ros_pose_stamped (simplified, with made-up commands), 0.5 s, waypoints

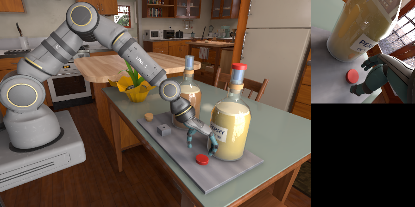R 493 -283 63, 0 0 -100, 53 -85 0, 55, tips 13 6 104, 18 73 105, 3 73 105. Base. Camera 116 -607 423, 50 78 -39, 84 -54 -1
pose: {position: {x: 0.4932, y: -0.2834, z: 0.0633}, orientation: {x: -0.961, y: -0.276, z: 0.002, w: 0.001}}
gripper: {position: 0.0548}
thumb: {thumb_x: 0.0128, thumb_y: 0.0056, thumb_z: 0.1045}
index: {index_x: 0.0182, index_y: 0.0730, index_z: 0.1050}
middle: {middle_x: 0.0034, middle_y: 0.0731, middle_z: 0.1055}
base: {forward: 0.0000, left: 0.0000, turn_left: 0.000}

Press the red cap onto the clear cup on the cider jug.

pose: {position: {x: 0.5020, y: -0.2889, z: 0.0483}, orientation: {x: -0.962, y: -0.272, z: 0.001, w: 0.000}}
gripper: {position: 0.0551}
thumb: {thumb_x: 0.0129, thumb_y: 0.0055, thumb_z: 0.1045}
index: {index_x: 0.0182, index_y: 0.0732, index_z: 0.1050}
middle: {middle_x: 0.0035, middle_y: 0.0733, middle_z: 0.1055}
base: {forward: -0.0001, left: -0.0001, turn_left: 0.000}
